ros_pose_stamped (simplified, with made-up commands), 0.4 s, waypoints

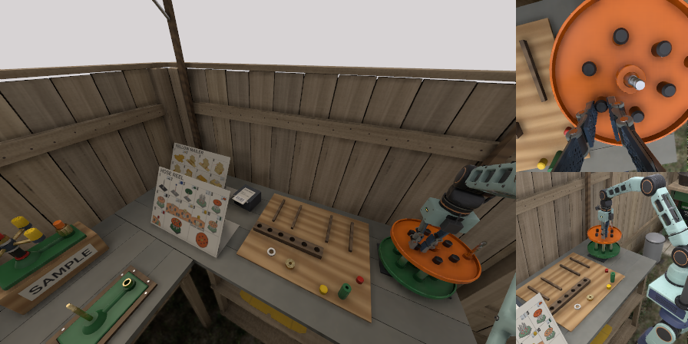R 612 -23 181, 0 0 -100, 25 -97 0, 20. Base. Camera -12 191 727, 64 52 -57, 63 -77 0
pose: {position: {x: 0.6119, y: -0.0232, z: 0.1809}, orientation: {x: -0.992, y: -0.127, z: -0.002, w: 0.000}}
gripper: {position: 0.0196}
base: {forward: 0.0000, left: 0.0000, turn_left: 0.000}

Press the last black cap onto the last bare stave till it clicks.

pose: {position: {x: 0.6114, y: -0.0240, z: 0.1577}, orientation: {x: -0.992, y: -0.126, z: -0.001, w: 0.000}}
gripper: {position: 0.0005}
base: {forward: 0.0001, left: 0.0000, turn_left: 0.000}
